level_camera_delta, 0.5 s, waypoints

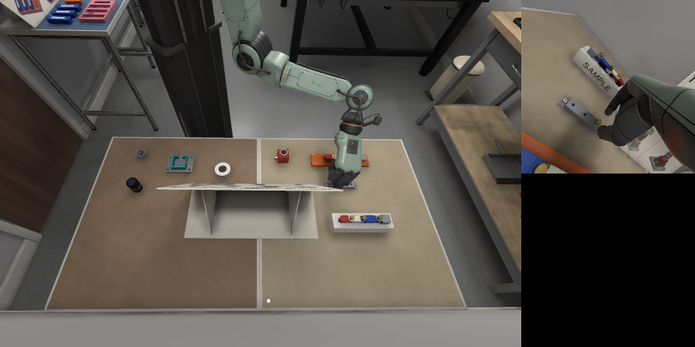R 267 685 385, -21 98 -7, 2 -7 -100, 13, tips 20 33 148, 20 79 150, 8 52 89, -14 49 80. Base. Camera 741, 2 86 50, 100 -2 0

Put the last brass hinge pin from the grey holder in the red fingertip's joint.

R500520500500500500490t499507500i501490500m500500500r500500500 B500500500
